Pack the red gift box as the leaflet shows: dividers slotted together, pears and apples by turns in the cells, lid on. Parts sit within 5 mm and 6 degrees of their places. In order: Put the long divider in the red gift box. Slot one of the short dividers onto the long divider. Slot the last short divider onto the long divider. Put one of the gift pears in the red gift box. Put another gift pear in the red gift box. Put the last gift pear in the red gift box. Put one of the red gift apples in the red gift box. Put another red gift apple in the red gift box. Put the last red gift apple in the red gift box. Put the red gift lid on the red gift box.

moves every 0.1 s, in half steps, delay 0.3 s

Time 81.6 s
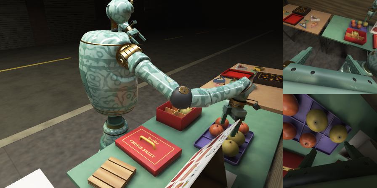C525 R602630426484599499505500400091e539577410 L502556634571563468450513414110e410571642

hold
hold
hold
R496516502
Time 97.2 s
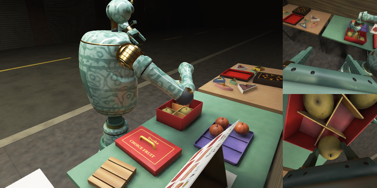C525 R568637529499599517400500494073e551595450 L502556634571563469450513414110e410571642

hold
hold
hold
hold
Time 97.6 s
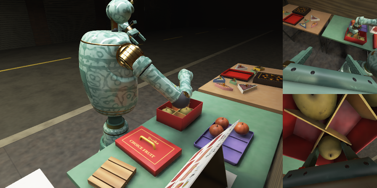C525 R568646529499599517400500494073e548599450 L502556634571563469450513414110e410571642

hold
R498496498
hold
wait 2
R500500500500500500510
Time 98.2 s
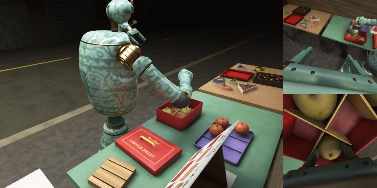C525 R568646529499599517400500494073e548599450 L502556634571563468450513414110e410571642

R500500500500500500503
R500484498
R500456498
R500428500e522472501
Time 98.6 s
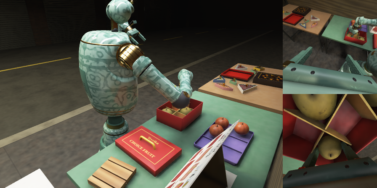C525 R568646529499599517400500493082e548599450 L502556634571563468450513414110e410571642

R500406500
R520410488498500502500
R553436471494500502500
R577466454494500504510
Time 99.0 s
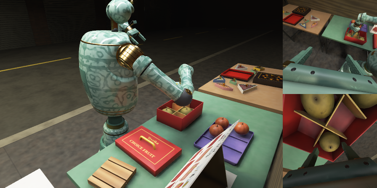C525 R568636529499598517400501494076e551596450 L502556634571563468450513414110e410571642

R587488442494500504500
R588496434494502504500e504484484
R586498426494502504500e502488484
R580498422494502502500
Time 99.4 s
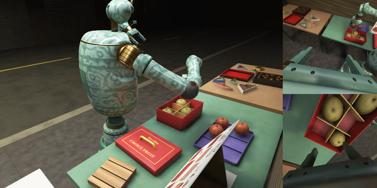C525 R580624522498599514400499493086e557586448 L502556634571563468450513414110e410571642

R576500416496502502500
R570500412498502504500
R564500407498502504500
R558504403498502504500
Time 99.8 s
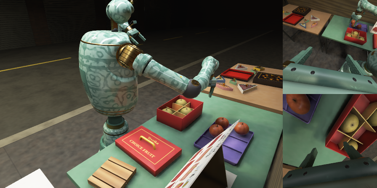C525 R598624507495599510400495495086e558583445 L502556634571563468450513414110e410571642

R550512403500502504500
R540526407
R530540419502502502500
R522544434
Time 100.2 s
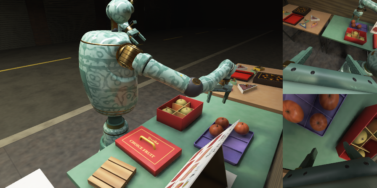C525 R611625487491599509400491496086e558579440 L502556634571563469450513414110e410571642

R513544454
R507534474498500500500
R502516490
hold
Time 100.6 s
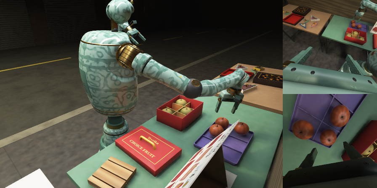C525 R617633471488599511401489497086e557579437 L502556634571563469450513414110e410571642

hold
R496526502502502500500
R492552506502502500494
R492558508
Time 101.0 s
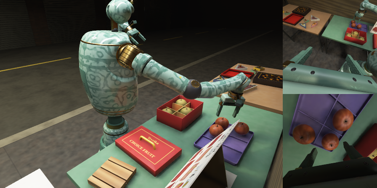C525 R618636469488599510401488497086e556580438 L502556634571563468450513414110e410571642

R494546506
R496526502
R498508500
hold
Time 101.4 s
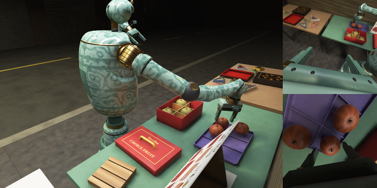C525 R617645470488599511401488497080e555584439 L502556634571563469450513414110e410571642

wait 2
R498498500500502500494
hold
R500500500500500500494
R500500500500500500494
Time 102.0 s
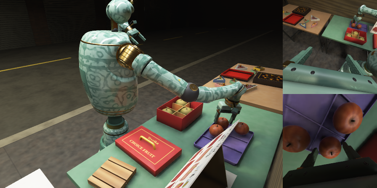C525 R616648471488599511401488497080e555585440 L502556634571563469450513414110e410571642

R500500500500500500494
hold
R500500500500500500494
hold
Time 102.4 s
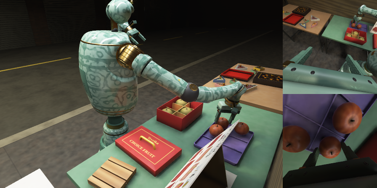C525 R616648471488599511401488498071e555585440 L502556634571563468450513414110e410571642

hold
R500472500
R500444500
R500416498
R496400502
R482396510
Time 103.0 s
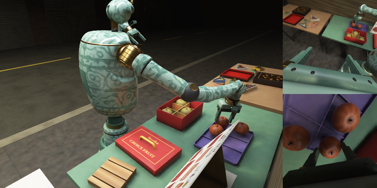C525 R616644471488599511401488498071e555585439 L502556634571563468450513414110e410571642

R465406521502500502500
R443438539
R423468552
R411492558
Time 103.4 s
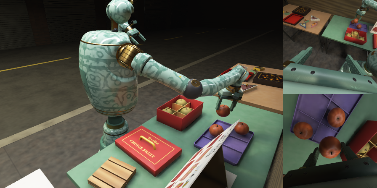C525 R614625472489599511401489498071e556578434 L502556634571563468450513414110e410571642

R409498560
R407502560500498502500e488512490
R409502560
R409504560500500502500
